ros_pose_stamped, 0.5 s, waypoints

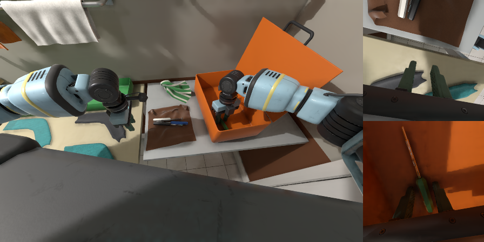R 538 -133 802, -15 -9 -99, 48 -88 1, 35. L 403 259 873, 1 0 -100, -96 -29 0, 29. Base. Head 9 57. Camera 178 11 1308, 53 9 -84, 16 -99 0
right_pose: {position: {x: 0.5381, y: -0.1327, z: 0.8022}, orientation: {x: 0.966, y: 0.246, z: -0.082, w: 0.023}}
right_gripper: {position: 0.0349}
left_pose: {position: {x: 0.4027, y: 0.2593, z: 0.8735}, orientation: {x: 0.802, y: -0.597, z: 0.003, w: 0.000}}
left_gripper: {position: 0.0285}
base: {forward: 0.0000, left: 0.0000, turn_left: 0.000}
head: {pan: 0.162, tilt: 0.999}

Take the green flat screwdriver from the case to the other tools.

right_pose: {position: {x: 0.5381, y: -0.1329, z: 0.8004}, orientation: {x: 0.966, y: 0.246, z: -0.077, w: 0.024}}
right_gripper: {position: 0.0079}
head: {pan: 0.161, tilt: 0.999}
